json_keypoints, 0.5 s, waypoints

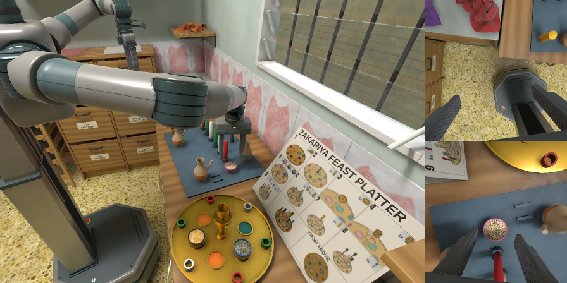R 613 -397 93, -1 0 -100, -88 47 1, 67. L 416 196 325, 0 0 -100, 0 -100 0, 128. Base. Camera 204 -938 633, 42 70 -57, 86 -51 0
{"right": {"points": [614.6, -397.6, 212.5, 651.7, -417.9, 92.1, 575.1, -376.9, 93.0]}, "left": {"points": [415.8, 195.9, 445.3, 415.7, 122.1, 325.2, 415.5, 270.1, 325.4]}, "base": [0.0, 0.0, 0.000]}

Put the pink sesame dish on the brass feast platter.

{"right": {"points": [614.1, -398.2, 150.7, 653.4, -416.1, 30.6, 574.9, -379.0, 30.8]}, "left": {"points": [415.5, 195.8, 445.4, 415.4, 121.9, 325.4, 415.2, 269.9, 325.4]}, "base": [0.2, 0.1, 0.000]}
